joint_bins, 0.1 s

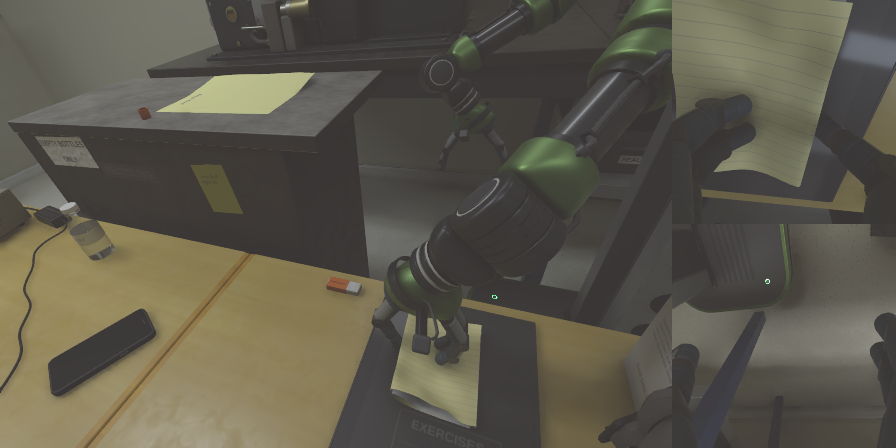R joints -30 0 66 21 -107 33, 275 -68 795, -11 -8 -99, 99 -5 -10, 126, tips 0 -75 146, 12 74 147, -12 74 147. L joints 58 -10 76 45 -48 101, 300 457 787, 2 0 -100, 100 9 2, 43, tips 0 29 146, 12 -32 146, -12 -29 146. Torso joints 818. Camera 252 729 1219, 38 -70 -60, -91 -38 -13

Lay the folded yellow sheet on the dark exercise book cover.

128 128 128 128 128 128 255 128 128 128 128 128 128 128 128 128 127 129 127 128 128 129 102 128 128 128 128 128 128 128 128 128 128
